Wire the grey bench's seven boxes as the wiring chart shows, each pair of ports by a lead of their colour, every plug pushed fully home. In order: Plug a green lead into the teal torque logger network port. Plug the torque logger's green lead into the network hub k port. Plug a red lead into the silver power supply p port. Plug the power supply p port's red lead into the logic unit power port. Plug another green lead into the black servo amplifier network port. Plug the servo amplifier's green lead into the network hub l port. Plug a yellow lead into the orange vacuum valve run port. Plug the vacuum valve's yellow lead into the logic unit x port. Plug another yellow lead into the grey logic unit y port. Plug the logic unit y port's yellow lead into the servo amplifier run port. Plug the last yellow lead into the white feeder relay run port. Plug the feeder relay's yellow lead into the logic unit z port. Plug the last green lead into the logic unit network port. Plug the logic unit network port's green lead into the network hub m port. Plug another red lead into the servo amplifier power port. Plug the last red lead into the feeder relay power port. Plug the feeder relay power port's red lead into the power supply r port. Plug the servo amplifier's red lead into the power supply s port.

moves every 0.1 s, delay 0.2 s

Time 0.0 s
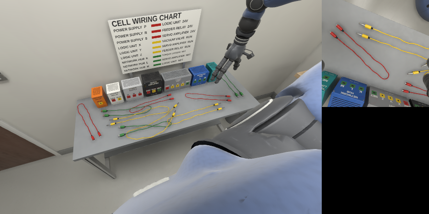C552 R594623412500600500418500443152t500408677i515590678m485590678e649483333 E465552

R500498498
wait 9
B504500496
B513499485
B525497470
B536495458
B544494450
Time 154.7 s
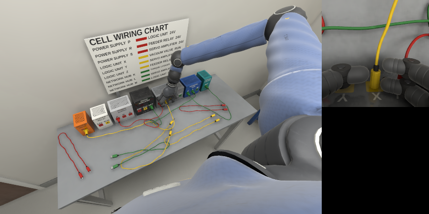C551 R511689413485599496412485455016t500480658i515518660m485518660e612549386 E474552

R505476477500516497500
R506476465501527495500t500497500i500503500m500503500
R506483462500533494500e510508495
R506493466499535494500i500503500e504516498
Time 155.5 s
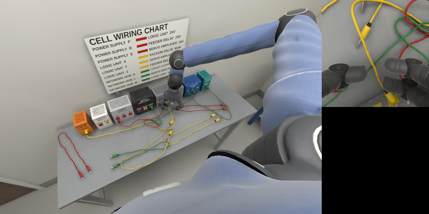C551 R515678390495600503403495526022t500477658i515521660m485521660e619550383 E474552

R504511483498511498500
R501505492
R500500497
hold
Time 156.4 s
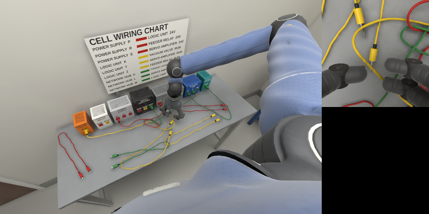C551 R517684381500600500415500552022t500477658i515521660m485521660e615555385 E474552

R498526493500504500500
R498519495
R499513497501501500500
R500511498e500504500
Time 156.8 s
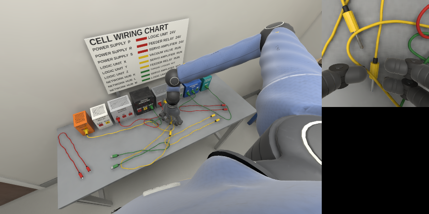C551 R516697378501600500418501557022t500477658i515521660m485521660e611562386 E474552

R500508498t500499501
R500505498
R500503498
Rt500498503
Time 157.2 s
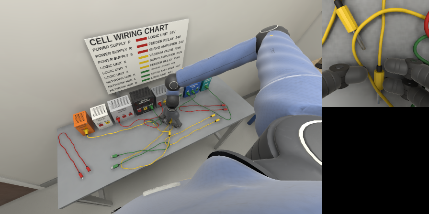C551 R516702377501600501419500558021t500478657i515521660m485522660e609565387 E474552

hold
Rt500497504
Rm500499501
R499499498t500497504
R499496498t500501503i500496500m500500501
R500496498t500503501i500495500
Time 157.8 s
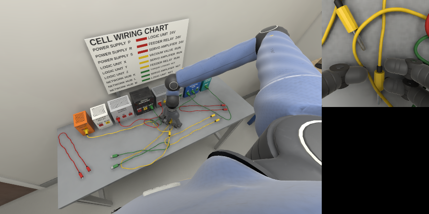C551 R516702378501600501419500558021t500478657i515521660m485522660e609565387 E474552

Rt500504500i500495500m500500499
Rt500504500i500495500
Rt500503500i500495500
Rt500503500i500495500
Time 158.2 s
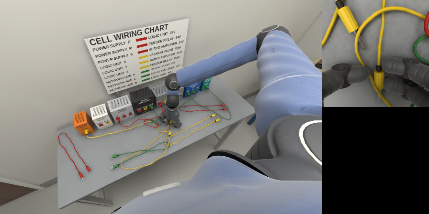C551 R516701377501600500419500558017t500481659i515517660m485523661e610564387 E474552

Rt500503500i500495500
Rt500503500i500494500
Rt500503500i500500499
Rt500504500i500501499
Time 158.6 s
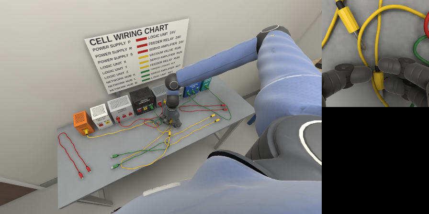C551 R516701377501600501419500558011t500484659i515512661m485523660e610564387 E474552

hold
Rt500504499
Rt500504499
Rt500501498i500498499m500498499
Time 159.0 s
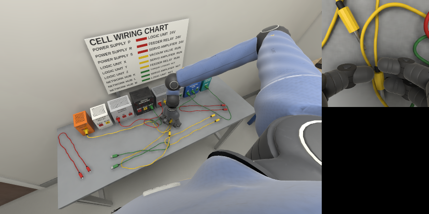C551 R516701377501600501419500558008t500487659i515512660m485523660e610564387 E474552

Rt500504496i500495497m500495498
Rt500502498i500496498m500497499
hold
Rm500497499
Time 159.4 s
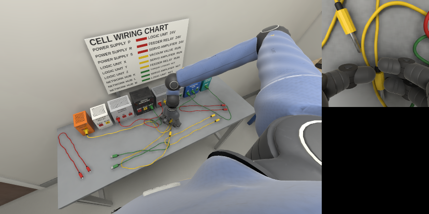C551 R516701377501600501419500558006t500489658i515512660m485523660e610564387 E474552

Rt500503498
Ri500496498
Rt500504498m500497499
Ri500495498m500496499
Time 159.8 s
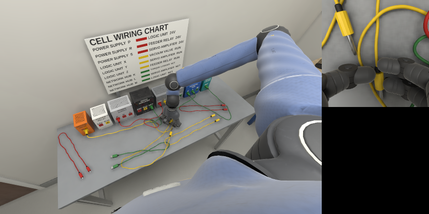C551 R516701377501600501419500558006t500489658i515512660m485522660e610564387 E474552

Rt500505497m500496498
Ri500495497m500495498
R499497499t500506496i500494497
R499490499m500495498
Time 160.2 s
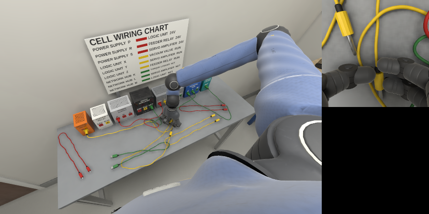C551 R516701377501600501419500558005t500489658i515511660m485522660e610564387 E474552

R500482499t500507496
R500477499i500493497m500494498
R500477498t500508495i500493496m500494497
R499485499i500492496m500493497
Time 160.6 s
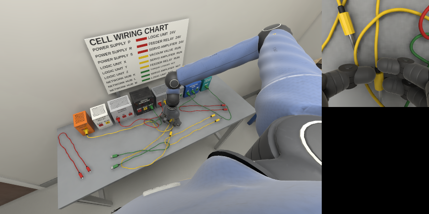C551 R516697377500600501419500558005t500489658i515511660m485521660e611563386 E474552

Rt500509495
R499499499t500509494i500491495m500493497
Rt500510494m500492497
hold
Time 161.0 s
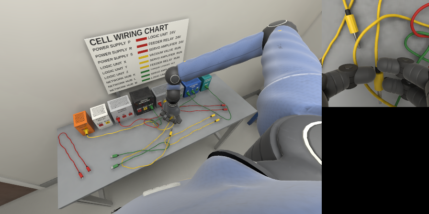C551 R516691377500600501419500558005t500489658i515511660m485521659e612560386 E474552

R500497499500499500500
R502489503500497501500t500511493i500490494m500491496e510492496
R505480509501493502500e516487492
R509476517502483503500e526485487
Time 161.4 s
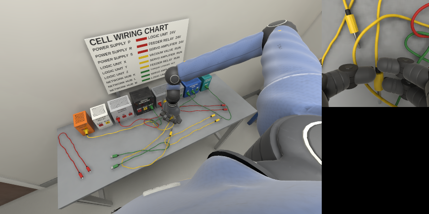C551 R516691377501600500418500558004t500489658i515511660m485520660e612560386 E474552

R512478523501474504500
R513487526501470505500
R513496527501468505500
R513502528500467505500e522497486
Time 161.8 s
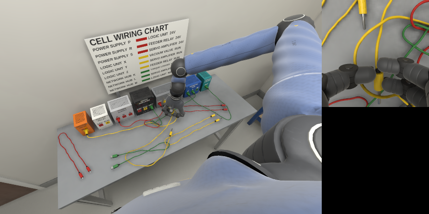C551 R520682385496600502407496536004t500489658i515511660m485520659e622554381 E474552

R513505529499467506500e516497489
R511508528499471505500
R505513523500482503500
R499516519500492502500
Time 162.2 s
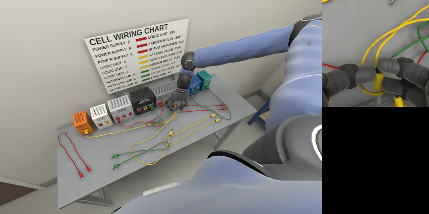C551 R526682398488599497402487486004t500489658i515511660m485520659e631551375 E474552

R495514513
R496509507
R498503503
hold
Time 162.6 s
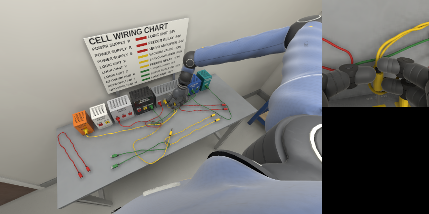C551 R526689406485599493406484470004t500489658i515511660m485520659e628553377 E474552

hold
hold
R499499499498499499500
R498498499496498497500
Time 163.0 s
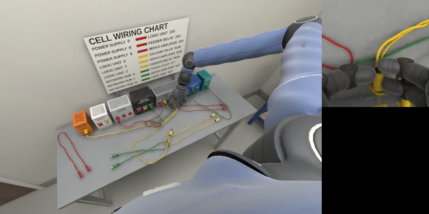C551 R526690408485599494406484470004t500489658i515511660m485520659e628554377 E474552

R498498500494498496500
R499498500492498496500
R499498500492498496500
R499498500492498496500
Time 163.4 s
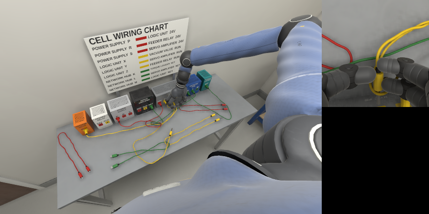C551 R526690408488599488406485469004t500489658i515511660m485520659e623554380 E474552

R499498500491498495500e473497514
R499498500491498495500
R498499500491498496500
R499500499492497496500
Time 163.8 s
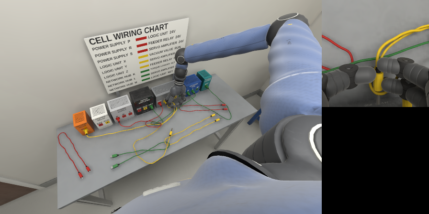C551 R526691408494597475406486468004t500489658i515511660m485520659e614554385 E474552

R499498499494498496500
R499499499495499496500
R500499499497499498500
hold
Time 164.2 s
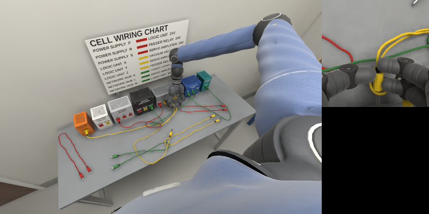C551 R526692407500593463407487466004t500489658i515511660m485520659e605555389 E474552

hold
R501498494502497500500
R501497489505494500500
R501497485508491501500
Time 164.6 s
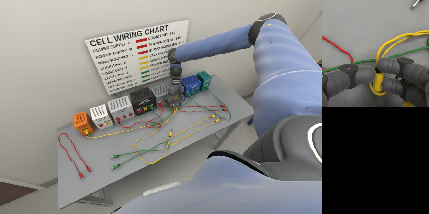C551 R526692408502592461407488466004t500489658i515511660m485519659e603556391 E474552

R502497482510489502500
R503496480510488503500
R503496480510488503500
R503497480510488504500
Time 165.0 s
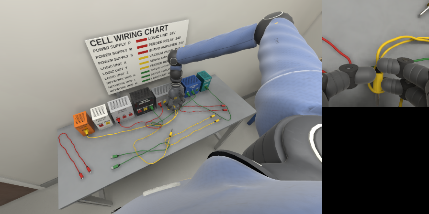C551 R527691402505596471412491453003t500489658i515511660m485519659e608554388 E474552

R502498480509487505500
R501502479509484505500e516500491
R500507479509481505500e513502492
R498513482507481504500
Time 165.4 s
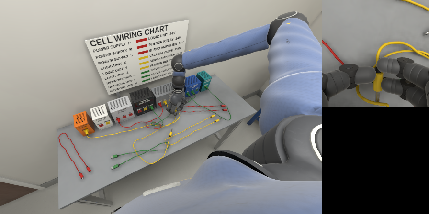C551 R528691394504599487424494436003t500489658i515511660m485519659e617553384 E474552

R497517486505482503500
R497518491504487502500
R498515495502494501500
R499511497
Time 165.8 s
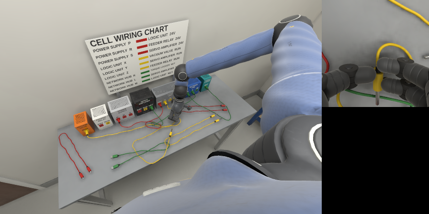C551 R527697388500600499446499416003t500489658i515511660m485519659e619555383 E474552

R500507498i500490495
R500503498t500505495i500495497m500495498
Rt500494499i500505499m500501500
R499501499t500486502i500512500m500504501
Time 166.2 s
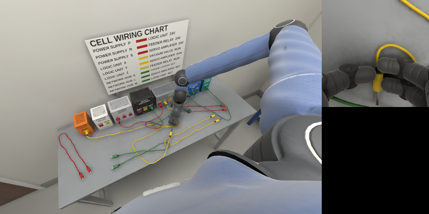C551 R527703387500600500450500413003t500489658i515511659m485519659e618558383 E474552

Rt500486503i500513501m500506502
Rt500490501
Rt500497499i500504501m500502501
Ri500501500
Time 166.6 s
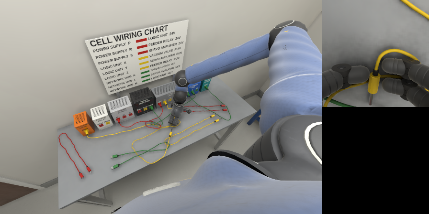C551 R527703387499600500450500413021t500478659i515520659m485522659e618559383 E474552

hold
hold
hold
hold
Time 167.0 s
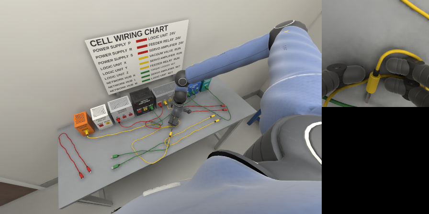C551 R527703387499600500450500413027t500475658i515524660m485524660e618559383 E474552

hold
R500494499
R500489499
R499484499500499500500e502491499
R497480499500498500500
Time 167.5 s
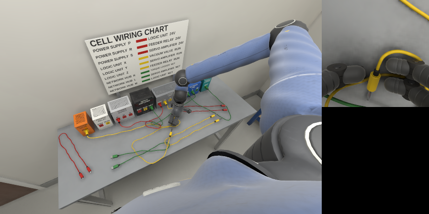C551 R527702387499600500450500413027t500475658i515524660m485524660e619558382 E474552

R492474501500495500500
R488471501500493500500t500501500
R487473503500493500500t500503499i500498499m500498499
R491479501500494499500t500502500i500498500m500498500
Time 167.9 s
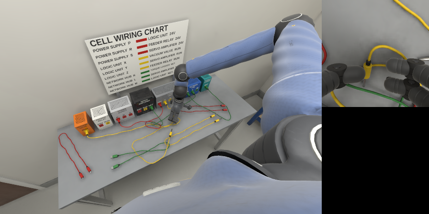C551 R525692387499600500455500411027t500475658i515524660m485524660e620554382 E474552

R495488500t500503499i500497499m500497499
Rt500507497i500495498m500494498
R500498499t500501500i500499500m500499500
Rt500498502i500501502m500501501
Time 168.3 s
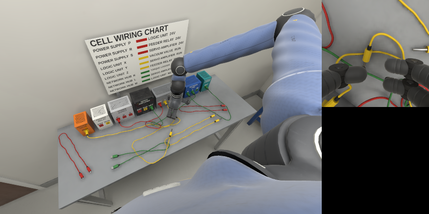C551 R522685388499600501461500408021t500478658i515521659m485521660e618550384 E474552

Rt500496502
R499499499i500501501
R500501499499501499500
R502505500498503497500
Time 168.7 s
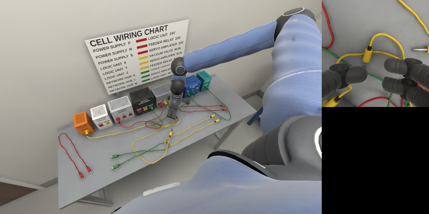C551 R522685388499600500461500408021t500477658i515521660m485521660e618550384 E474552

R504510501498506494500e484501509
R506514502497508492500
R506517503496508491500
R506519503495509491500
